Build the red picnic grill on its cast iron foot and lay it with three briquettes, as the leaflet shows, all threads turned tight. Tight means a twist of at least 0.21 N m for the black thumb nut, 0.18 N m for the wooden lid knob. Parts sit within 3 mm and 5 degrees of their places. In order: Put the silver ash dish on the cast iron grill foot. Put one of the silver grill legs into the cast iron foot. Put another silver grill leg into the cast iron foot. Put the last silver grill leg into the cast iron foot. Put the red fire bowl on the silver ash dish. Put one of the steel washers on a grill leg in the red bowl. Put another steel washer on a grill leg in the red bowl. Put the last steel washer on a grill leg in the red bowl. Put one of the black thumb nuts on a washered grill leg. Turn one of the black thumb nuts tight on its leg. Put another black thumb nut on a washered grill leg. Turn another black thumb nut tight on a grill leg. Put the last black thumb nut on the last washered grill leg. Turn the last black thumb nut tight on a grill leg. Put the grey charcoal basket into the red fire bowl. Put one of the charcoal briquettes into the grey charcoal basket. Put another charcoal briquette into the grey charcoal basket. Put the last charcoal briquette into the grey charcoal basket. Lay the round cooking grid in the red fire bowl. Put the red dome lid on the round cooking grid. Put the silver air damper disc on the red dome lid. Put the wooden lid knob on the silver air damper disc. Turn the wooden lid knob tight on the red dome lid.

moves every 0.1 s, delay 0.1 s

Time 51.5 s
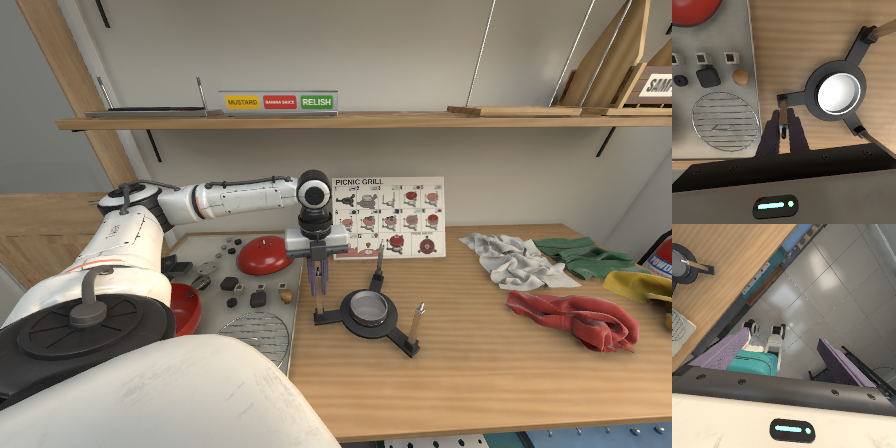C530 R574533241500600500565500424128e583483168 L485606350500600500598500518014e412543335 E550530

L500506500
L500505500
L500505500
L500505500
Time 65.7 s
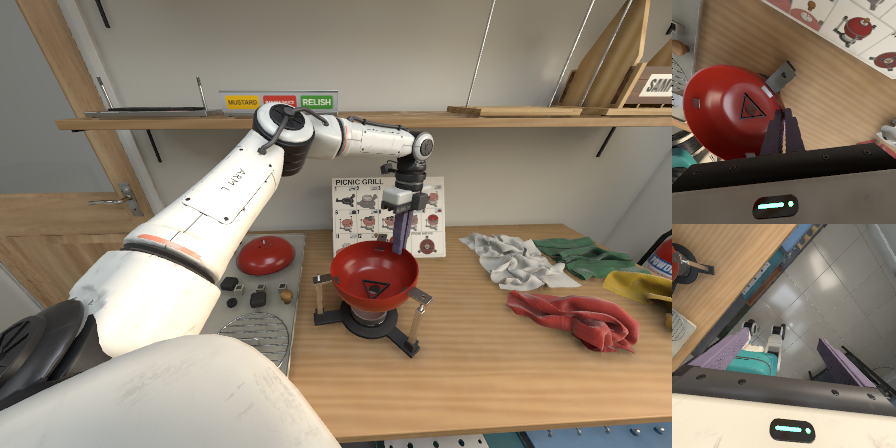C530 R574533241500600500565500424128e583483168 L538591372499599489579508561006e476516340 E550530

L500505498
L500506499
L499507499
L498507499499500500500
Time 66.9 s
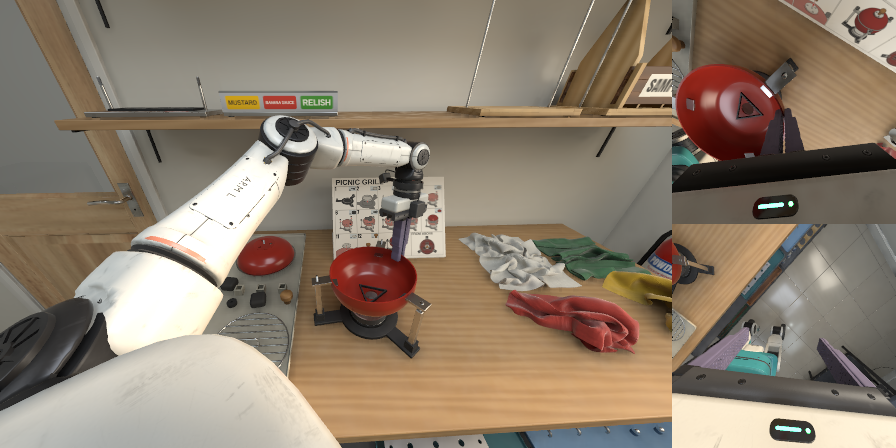C530 R574533241500600500565500424128e583483168 L538594372499599486579510561005e476518341 E550530

L499486500e500500499
L500491500e500503499
Le502501499
hold
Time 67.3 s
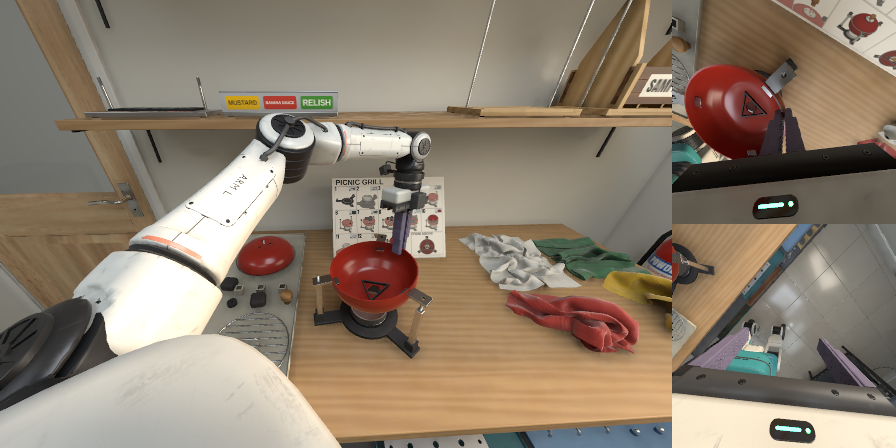C530 R574533241500600500565500424128e583483168 L538591372499599486578510561006e476518341 E550530

hold
hold
L499498500
hold
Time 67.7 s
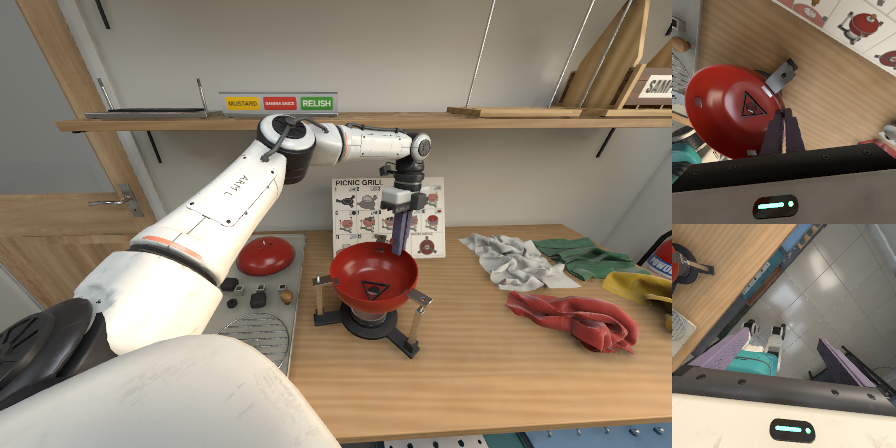C530 R574533241500600500565500424128e584484168 L538591373498599486578510561006e476518341 E550530

L499499499
hold
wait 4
L499499498
hold
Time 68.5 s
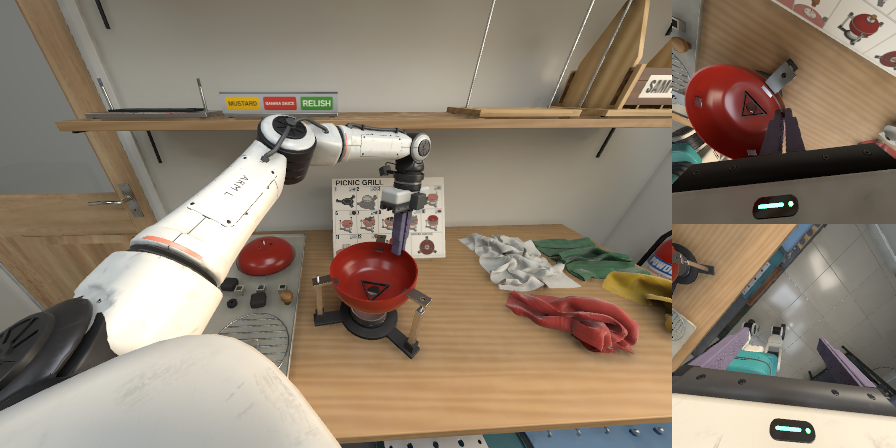C530 R574533241500600500565500424128e584484168 L537591372498599486579510561006e476518341 E550530

L499498499
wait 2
L499498499498500501500
L499498499497500502500
hold
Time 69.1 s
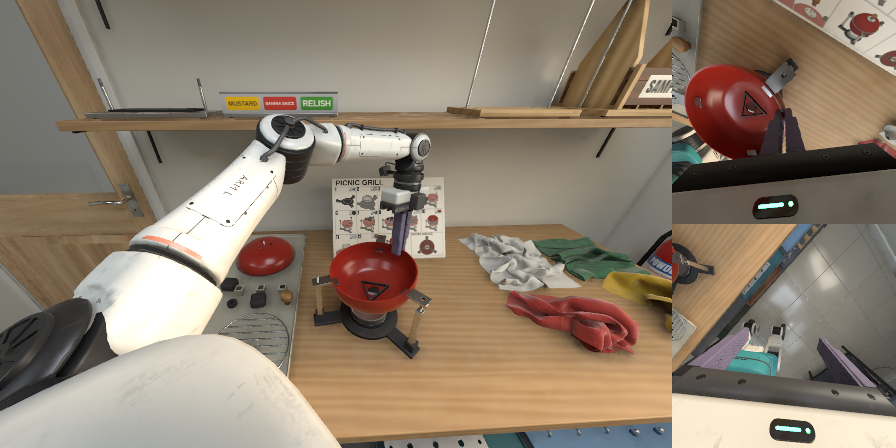C530 R574533241500600500565500424128e584484168 L537591372498599485578511561006e477518341 E550530

hold
L499498498
hold
hold
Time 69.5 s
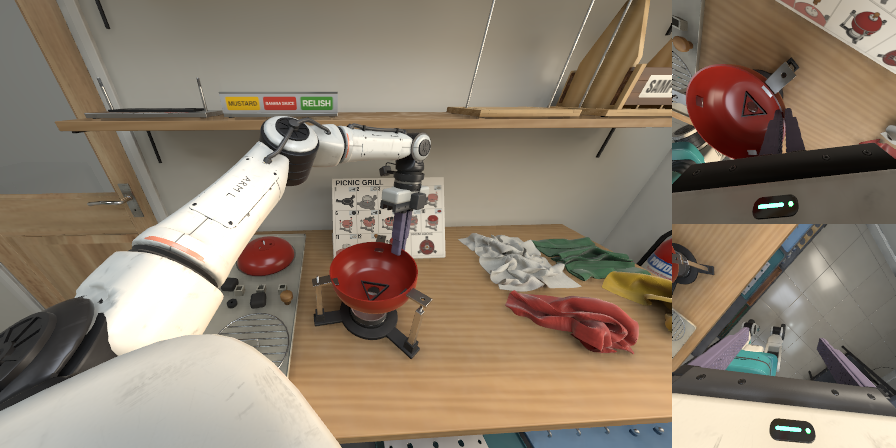C530 R574533241500600500565500424128e584484168 L537591372498599484579512561006e477518341 E550530

L498499499
hold
hold
L500498499
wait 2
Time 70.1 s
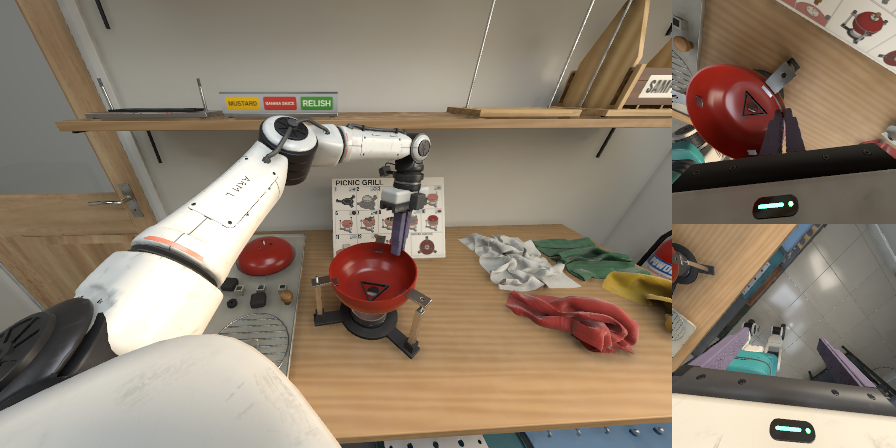C530 R574533241500600500565500424128e584484168 L537591372498599484578512561006e477518341 E550530

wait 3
L498498498
hold
L498499499
hold
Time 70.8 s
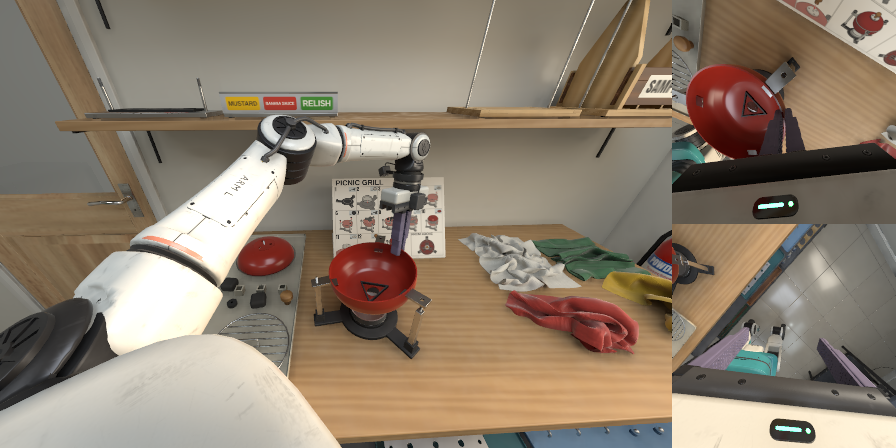C530 R574533241500600500565500424128e584484168 L537591372498599484578512561006e476518341 E550530

hold
hold
L499498498499500502500
hold
hold
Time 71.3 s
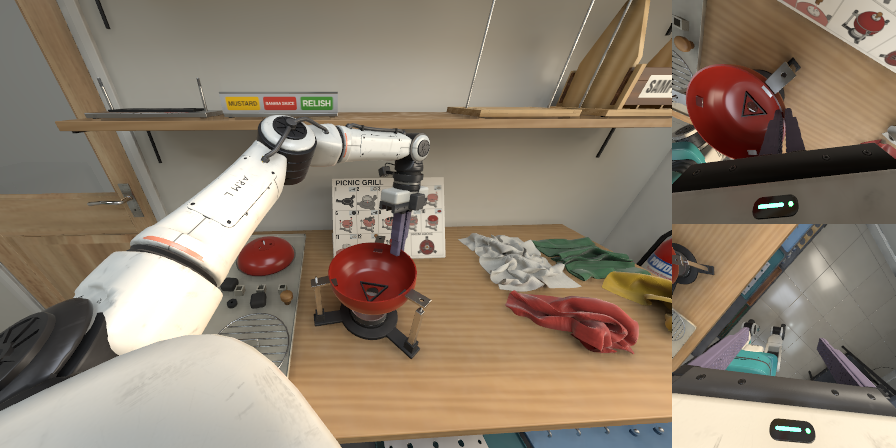C530 R574533241500600500565500424128e584484168 L537591372497599484578513561006e477518341 E550530

hold
L500498500500500499500
L502498500502500497500
L502497500502500497500
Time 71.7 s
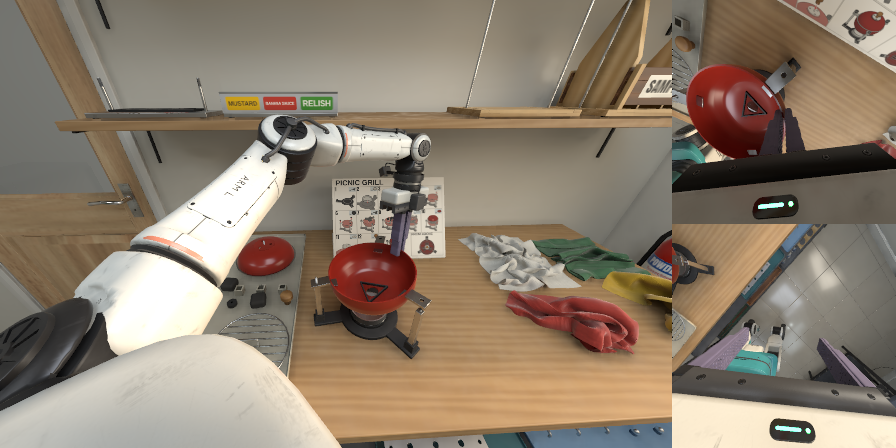C530 R574533241500600500565500424128e583484168 L537591372498599485579510561006e474517341 E550530

L501497500502500497500
L502497500502501496500
L502498499502501497500
L501498499501500499500
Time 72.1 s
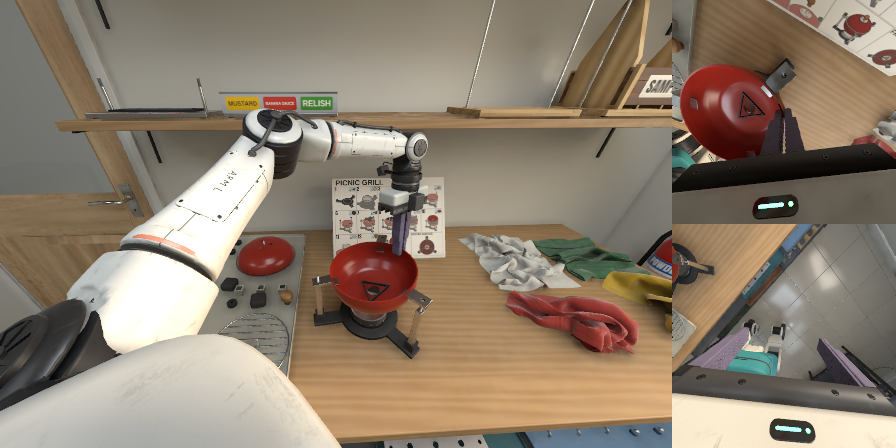C530 R574533241500600500565500424128e584484168 L538591372504599490580502561005e470516342 E550530

hold
hold
hold
L499501499
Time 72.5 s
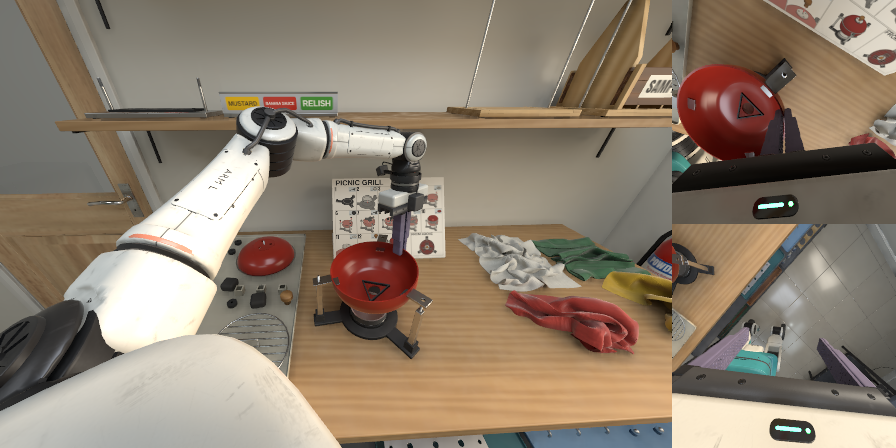C530 R574533241500600500565500424128e584484168 L538591372505600492579501561005e469515342 E550530

L500502499500500501500
L500503500
L500503500500500501500
L499504500501500501500
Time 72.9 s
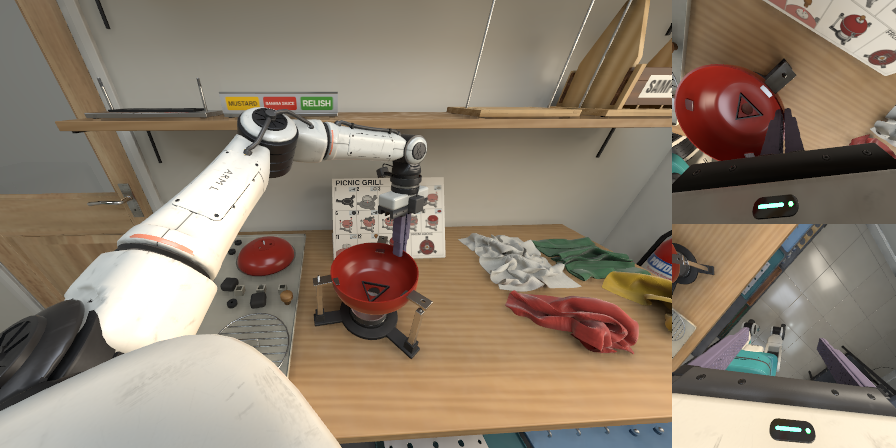C530 R574533241500600500565500424128e584484168 L538593372505600493579500561004e469516342 E550530

L499503499
hold
hold
L500499499
L500501499499500502500
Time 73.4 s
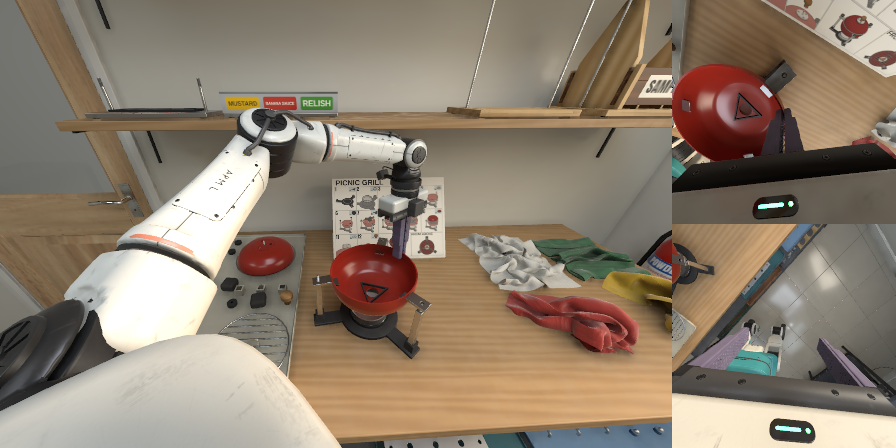C530 R574533241500600500565500424128e584484168 L538594372505600494579500561004e469516342 E550530

L500503499500500502500
L499504500
L499504500500501502500
L499504499500501502500
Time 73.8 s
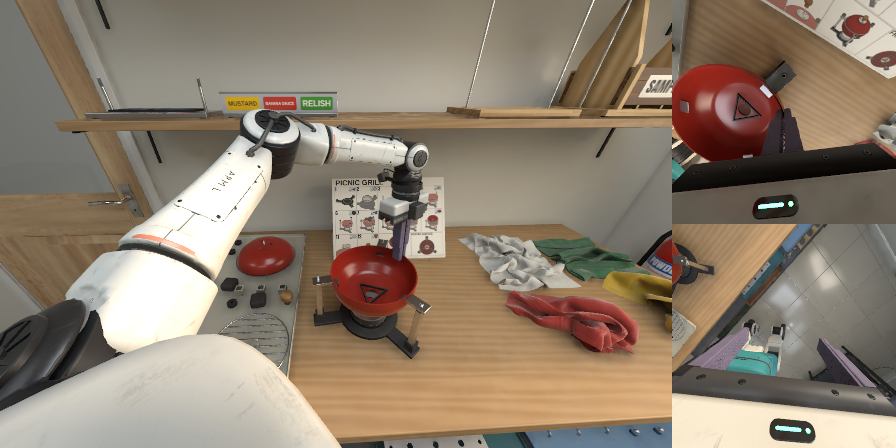C530 R574533241500600500565500424128e584484168 L538596372503600495580501561003e471516342 E550530

L500504499500500502500
L500504499500500502500
L499503499
hold
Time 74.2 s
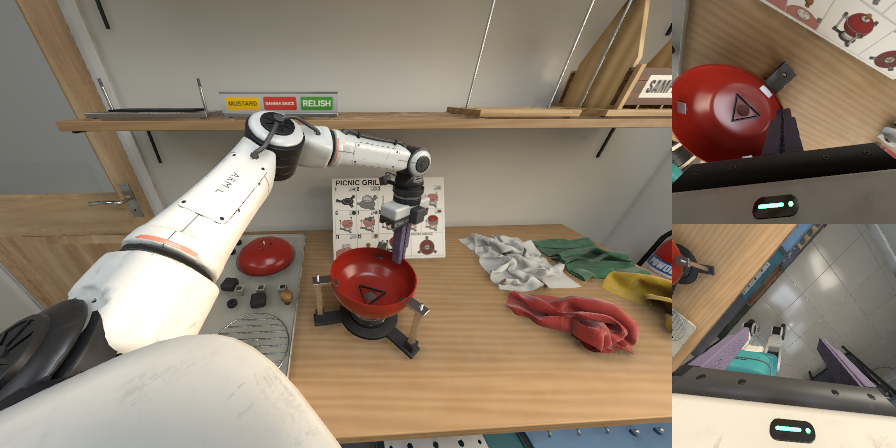C530 R574533241500600500565500424128e584484168 L538598372502600496580501560003e471517342 E550530

hold
hold
L500501500500500500515
hold
L499501500500500501500
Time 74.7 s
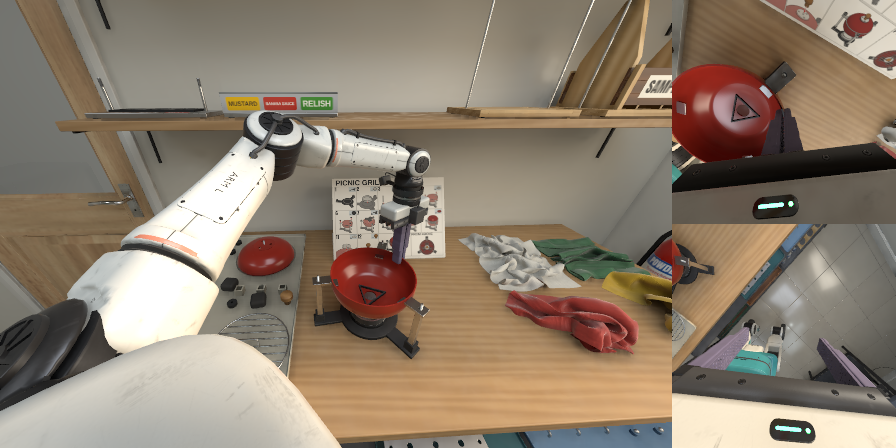C530 R574533241500600500565500424128e584484168 L539598372502600496580500560003e471517342 E550530

hold
hold
hold
L500497499
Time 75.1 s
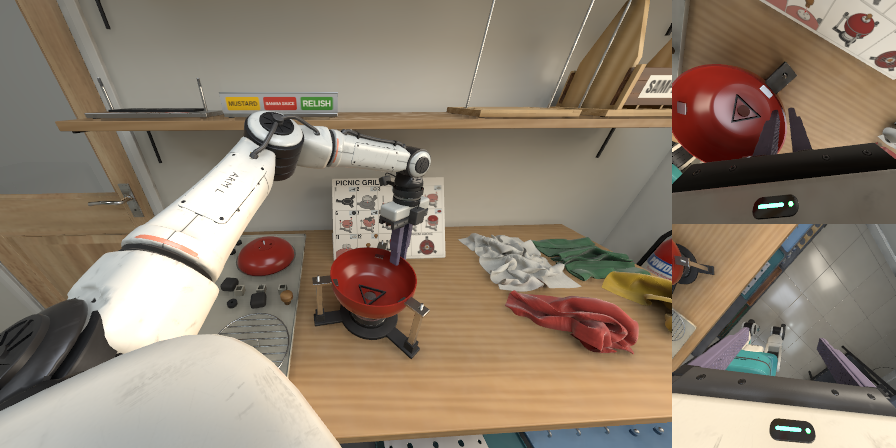C530 R574533241500600500565500424128e584484168 L538598372501600496580501560018e471517342 E550530

L500489499
L500482499
L498477498
L493476492
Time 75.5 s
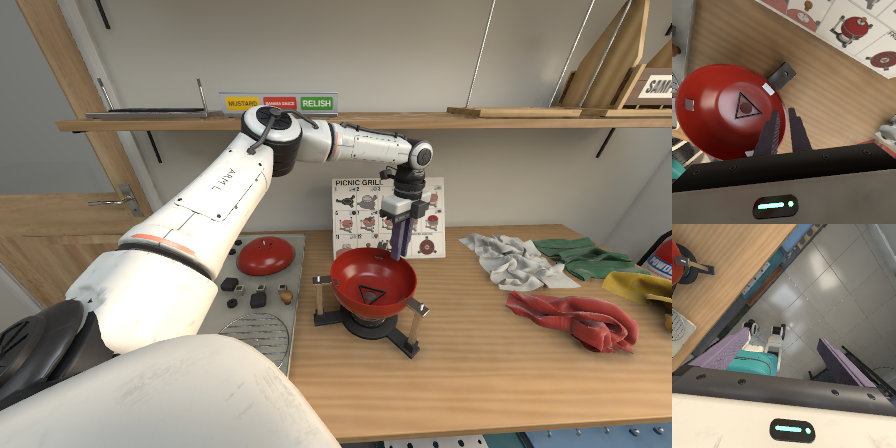C530 R574533241500600500565500424128e584484168 L538591372501600496580501560018e470514341 E550530

L485478482
L479480476
L478482474
L480484477
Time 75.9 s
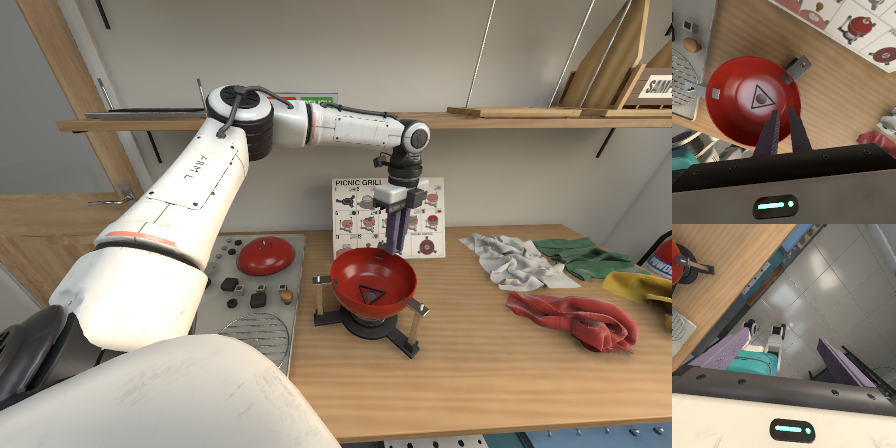C530 R574533241500600500565500424128e584484168 L530582362502600497580501560018e458507340 E550530

L485488483
L491492489
L496497495
hold
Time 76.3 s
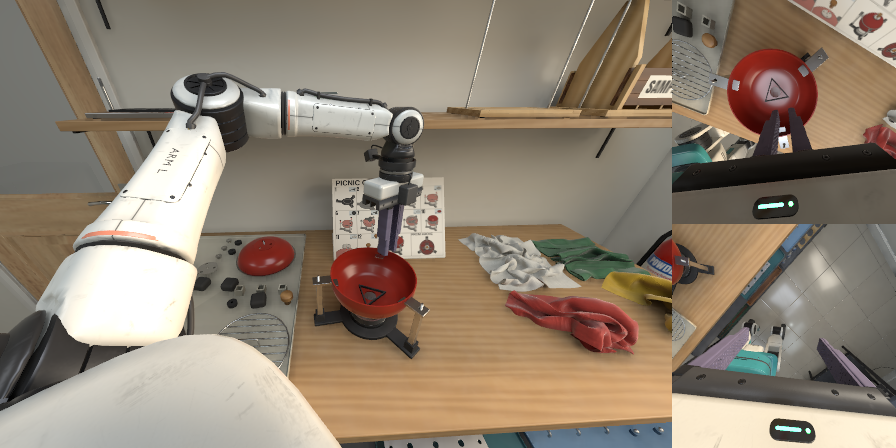C530 R574533241500600500565500424128e584484168 L526578357501600497580501560018e452505339 E550530

hold
hold
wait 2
L501500501
hold
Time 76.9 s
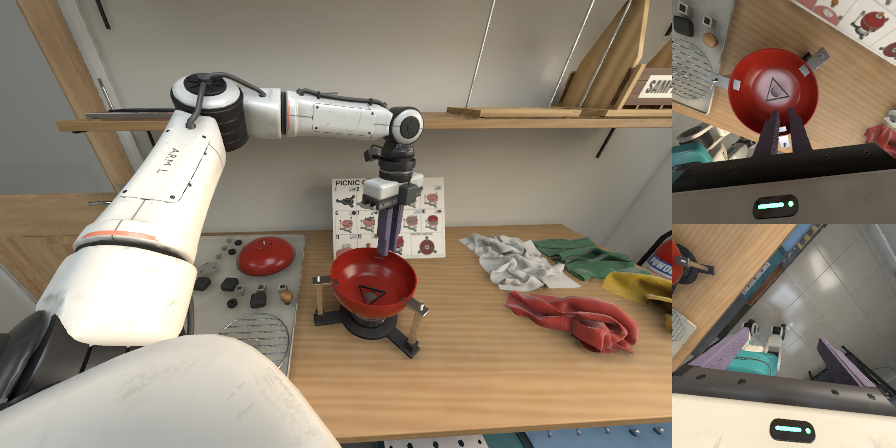C530 R574533241500600500565500424128e584484168 L526578357501600496580501560018e453505339 E550530

hold
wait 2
L499499501
L496498503501500500500
L493496506502500500500
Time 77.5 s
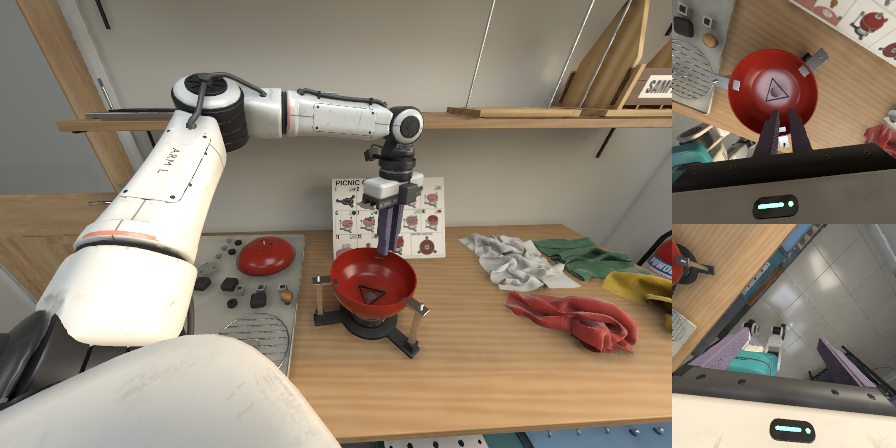C530 R574533241500600500565500424128e584484168 L525578357501600497580501560018e452505339 E550530

L491494508503500501500
L488492510504500501500
L485491512504500501500e490494494
L482489513504500502500e489491492
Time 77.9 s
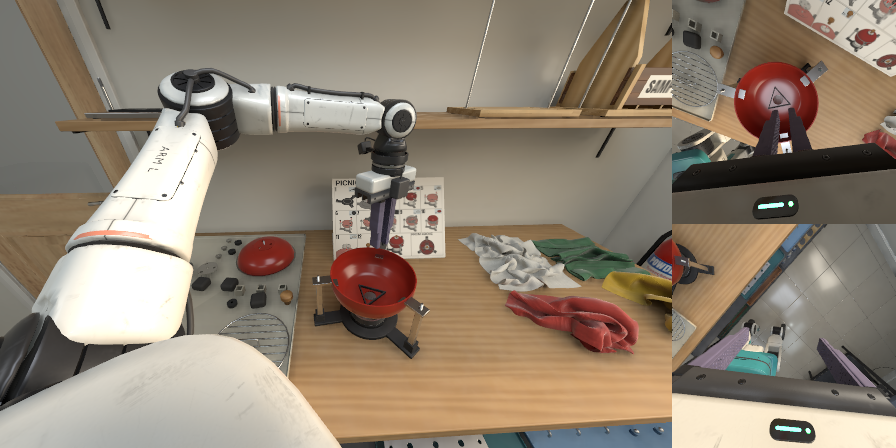C530 R574533241500600500565500424128e583483168 L520574362500600502580499560018e448503337 E550530

L479487515505500502500e487491493
L476486516506500502500e483491493
L472486516506500502500e481491491
L469485517506500502500e480492490
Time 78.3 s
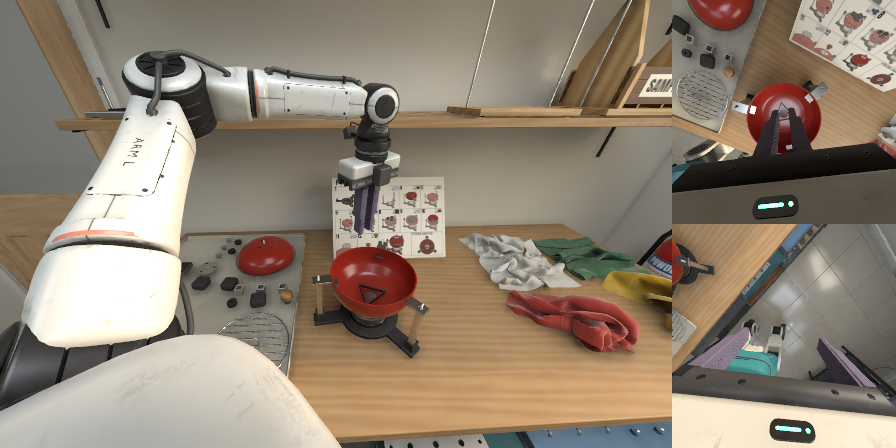C530 R574533241500600500565500424128e583483168 L509568369497599511580496560018e441499334 E550530

L467484516506500503500e479493490
L465484515505500503500e478493489
L463485514505499503500e477495488
L461487512505499503500e475497487
